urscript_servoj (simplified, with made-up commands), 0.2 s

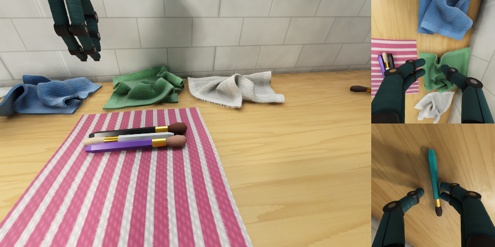R joints 66 74 -63 43 95 -82 -167, 487 -614 902, 0 0 -100, -87 49 0, 31, tips 0 -27 147, 12 22 147, -12 22 147. L joints 103 43 -86 79 -83 79 53, 557 97 1005, 14 0 -99, 99 -6 14, 30, tips 0 24 146, 12 -23 147, -12 -23 147. Torso joints 485. Base. Head -11 35. Camera 195 -17 1059, 80 -16 -57, -19 -98 0
right: servoj([1.1503, 1.2850, -1.1052, 0.7587, 1.6625, -1.4355, -2.9107])
right: rq_move(192)
right: set_thumb([0.000, -0.027, 0.147])
right: set_index([0.012, 0.022, 0.147])
right: set_middle([-0.012, 0.022, 0.147])
left: servoj([1.7947, 0.7568, -1.4967, 1.3724, -1.4520, 1.3753, 0.9250])
left: rq_move(194)
left: set_thumb([0.000, 0.024, 0.146])
left: set_index([0.012, -0.023, 0.147])
left: set_middle([-0.012, -0.023, 0.147])
set_torso([0.485])
set_base([0.000, 0.000, 0.0000])
set_head([-0.1928, 0.6094])

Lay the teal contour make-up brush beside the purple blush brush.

right: servoj([1.1691, 1.2608, -1.1080, 0.7109, 1.6538, -1.4519, -2.9717])
right: rq_move(194)
right: set_thumb([0.000, -0.025, 0.146])
right: set_index([0.012, 0.023, 0.147])
right: set_middle([-0.012, 0.023, 0.147])
left: servoj([1.7920, 0.7538, -1.4974, 1.3679, -1.4516, 1.3751, 0.9230])
left: rq_move(193)
set_base([0.000, 0.000, 0.0001])
